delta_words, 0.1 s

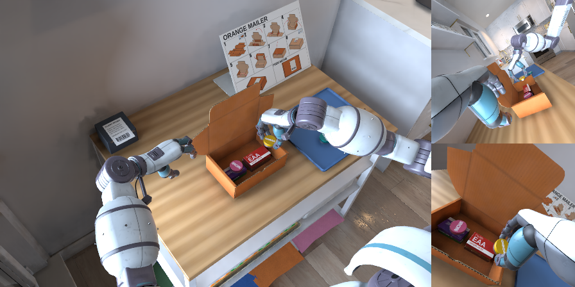R 205 1084 860, -1 100 0, -62 -1 78, 37, tips 21 25 153, 30 85 155, 5 81 155. L -91 993 690, 34 87 36, -61 50 -62, 55, tips 21 -21 153, 30 -95 155, 6 -96 154. Base. Camera 1996, 1 79 61, 100 -1 0

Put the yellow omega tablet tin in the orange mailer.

R left 18 down 29 near 1 cw 2 tipright 1 close 14t501520496i499488497m501493498 L right 0 tipaway 0 open 1t500500500i500499500m500499500 B500500500
